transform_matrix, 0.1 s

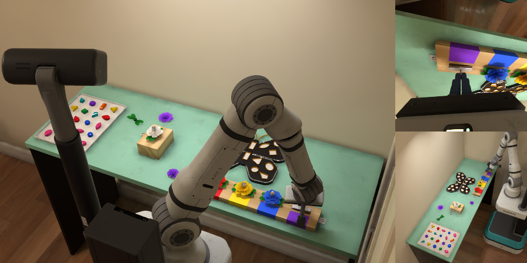R 413 -250 59, 47 12 -87, -27 96 -1, 3. Base. Camera -612 -449 1267, 66 36 -66, 44 -90 -5
matrix: -0.840 -0.273 0.470 0.413 -0.243 0.962 0.124 -0.250 -0.486 -0.010 -0.874 0.059; gripper: 0.003
base: 0.000 0.000 0.000

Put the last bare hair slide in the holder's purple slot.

matrix: -0.849 -0.239 0.471 0.415 -0.210 0.971 0.115 -0.250 -0.485 -0.001 -0.874 0.057; gripper: 0.000
